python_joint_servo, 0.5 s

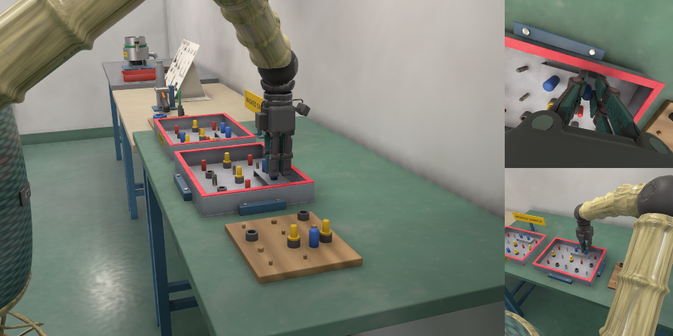R joints 128 -1 50 91 -44 -59 55, 703 185 51, 0 0 -100, 14 -99 0, 15. Torso joints 483. Camera 480 -945 428, 14 94 -31, 99 -15 -2
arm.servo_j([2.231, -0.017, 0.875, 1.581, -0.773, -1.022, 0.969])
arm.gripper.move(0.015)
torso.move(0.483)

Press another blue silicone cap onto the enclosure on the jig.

arm.servo_j([2.236, -0.015, 0.875, 1.586, -0.776, -1.016, 0.972])
arm.gripper.move(0.027)
